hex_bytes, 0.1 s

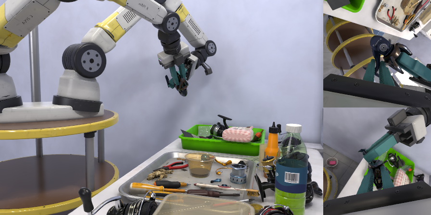R 72 27 1160, 23 76 61, 85 -46 26, 21. L 46 43 1213, -59 58 -56, 9 -65 -76, 13. Camera 314, 0 12 99, 100 -1 0

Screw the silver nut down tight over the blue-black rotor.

8017FF823800800800CED800800800800800800FFF
